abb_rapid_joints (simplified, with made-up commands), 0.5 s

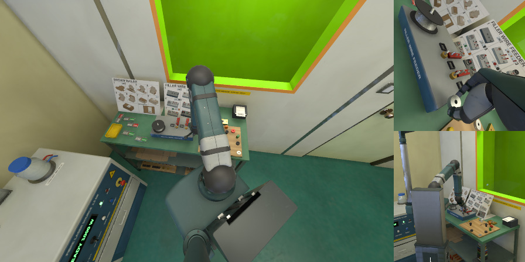R joints 23 54 126 -37 -11, 477 -166 947, -3 -12 -99, 97 -24 0, 13, tips 15 27 124, 15 66 126, 7 44 66. Torso joints 857. Base. Head -35 56. Camera -1 132 1797, 46 -32 -83, -57 -82 0
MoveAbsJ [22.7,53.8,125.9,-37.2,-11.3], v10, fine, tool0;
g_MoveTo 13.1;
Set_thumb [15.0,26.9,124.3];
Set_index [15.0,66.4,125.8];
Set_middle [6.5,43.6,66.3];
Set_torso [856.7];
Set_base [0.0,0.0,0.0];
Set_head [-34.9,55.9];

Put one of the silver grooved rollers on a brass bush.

MoveAbsJ [11.7,51.7,110.4,-19.6,-10.9], v300, fine, tool0;
g_MoveTo 0.0;
Set_thumb [15.3,34.4,122.6];
Set_index [16.0,58.2,124.0];
Set_middle [6.5,44.6,64.6];
